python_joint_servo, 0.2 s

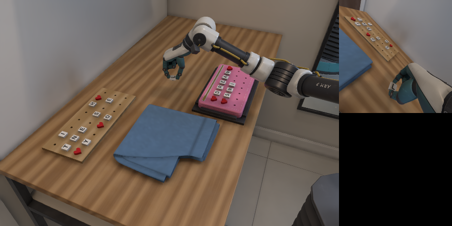R joints 40 59 73 55 -76 -6, 520 -635 101, 1 0 -100, 99 -17 1, 10, tips 15 28 125, 16 63 126, 7 45 63, -10 42 56, -22 42 51. Torso joints 259. Base. Camera 527 300 710, 0 -76 -65, -100 -1 0
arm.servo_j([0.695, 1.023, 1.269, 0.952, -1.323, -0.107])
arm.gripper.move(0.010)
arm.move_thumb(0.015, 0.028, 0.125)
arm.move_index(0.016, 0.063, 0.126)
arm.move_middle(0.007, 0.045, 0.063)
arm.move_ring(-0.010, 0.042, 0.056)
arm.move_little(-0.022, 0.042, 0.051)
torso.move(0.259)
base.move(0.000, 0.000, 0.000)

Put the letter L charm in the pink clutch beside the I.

arm.servo_j([0.715, 1.005, 1.251, 0.932, -1.329, -0.118])
arm.gripper.move(0.000)
arm.move_thumb(0.016, 0.039, 0.122)
arm.move_index(0.017, 0.052, 0.123)
arm.move_ring(-0.011, 0.043, 0.055)
arm.move_little(-0.021, 0.042, 0.051)
base.move(-0.046, 0.020, -0.105)
